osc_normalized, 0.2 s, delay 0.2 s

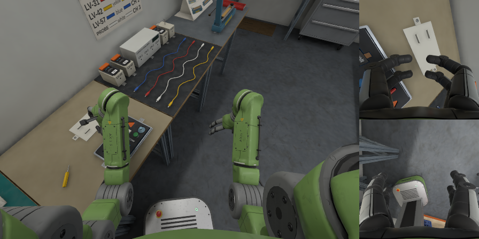R 430 -267 -3, 9 2 -100, -25 -97 -4, 126, tips 18 -74 147, 18 74 147, -18 74 147, -18 -74 147. L 501 313 73, 25 57 -78, 76 39 53, 25, tips 18 20 131, 18 -21 131, -18 -21 131, -18 20 131. Base. Camera 102 -7 659, 54 -6 -84, -10 -99 0

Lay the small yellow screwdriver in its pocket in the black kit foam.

[0.000, 0.000, 0.000, 0.000, 0.000, 0.000, -1.00, 0.000, 0.000, 0.000, 0.000, 0.000, 0.000, 0.000, 0.000, 0.000, 0.000, 0.000, 0.000, -0.008, 0.068, -0.013, -0.181, -0.178, 0.346, 0.61, 0.000, 0.000, 0.000, 0.000, 0.000, 0.000, 0.000, 0.000, 0.000, 0.000, 0.000, 0.000, 0.000, 0.000, 0.000]
